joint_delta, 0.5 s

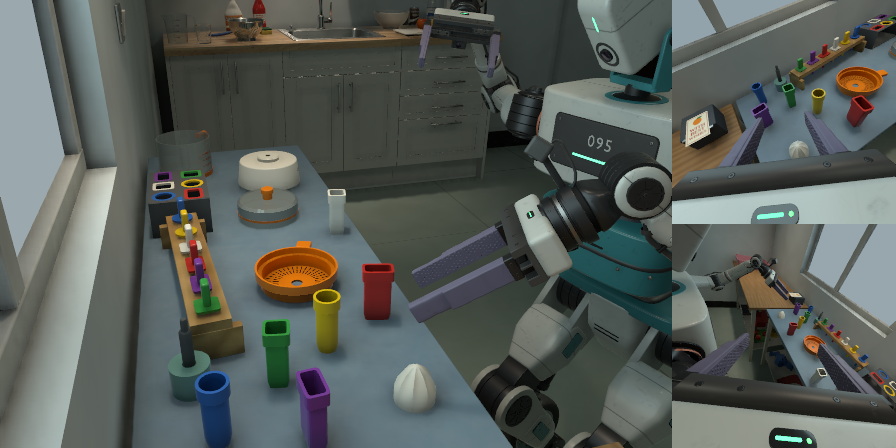R joints 103 126 -39 124 -23 82 -26, 216 -307 338, 64 64 -42, 74 -67 11, 128. L joints 68 38 -39 95 -112 72 0, 647 143 176, 65 -50 -57, -65 -76 -7, 76. Torso joints 203. Base. Camera 1041 599 546, -46 -78 -43, -86 51 0

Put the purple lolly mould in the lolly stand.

R500500499500500500499500 L570347411279302483663500
